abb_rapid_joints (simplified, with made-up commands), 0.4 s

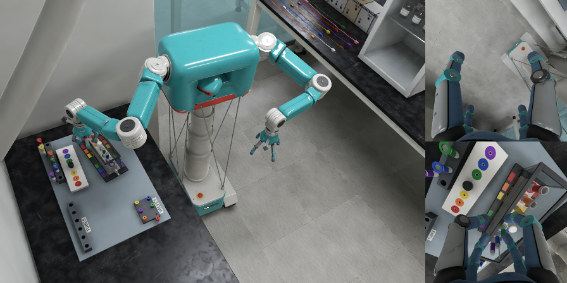R joints 77 44 125 122 100 81 -61, 60 -609 163, 1 1 -100, 4 100 1, 39, tips 0 -26 123, 26 0 123, 0 26 123, -26 0 123. L joints 68 43 -71 111 -104 88 -10, 394 138 152, 0 0 -100, 0 -100 0, 126, tips 0 73 123, 73 0 123, 0 -73 123, -73 0 123. Torso joints 504. Base. Camera 1141 -641 1483, -52 33 -79, 44 89 9
T_ROB_R: MoveAbsJ [77.0,44.4,125.0,121.9,100.1,81.2,-60.7], v10, fine, tool0;
T_ROB_R: g_MoveTo 38.9;
T_ROB_R: Set_thumb [0.0,-26.0,123.1];
T_ROB_R: Set_index [26.3,0.0,123.2];
T_ROB_R: Set_middle [0.0,26.2,122.9];
T_ROB_R: Set_ring [-26.1,0.0,123.2];
T_ROB_L: MoveAbsJ [67.6,43.1,-71.3,110.8,-103.7,87.6,-10.4], v10, fine, tool0;
T_ROB_L: g_MoveTo 126.1;
T_ROB_L: Set_thumb [0.0,72.7,123.1];
T_ROB_L: Set_index [72.8,0.0,123.1];
T_ROB_L: Set_middle [0.0,-72.8,123.1];
T_ROB_L: Set_ring [-72.8,0.0,123.1];
Set_torso [503.9];
Set_base [0.0,0.0,0.0];

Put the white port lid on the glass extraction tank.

T_ROB_R: MoveAbsJ [76.3,47.7,127.9,114.8,99.6,77.2,-24.8], v100, fine, tool0;
T_ROB_R: g_MoveTo 39.1;
T_ROB_R: Set_thumb [0.0,-25.6,123.3];
T_ROB_R: Set_index [25.6,0.0,123.6];
T_ROB_R: Set_middle [0.0,26.4,122.7];
T_ROB_R: Set_ring [-26.2,0.0,122.8];
Set_base [-0.1,0.0,0.0];
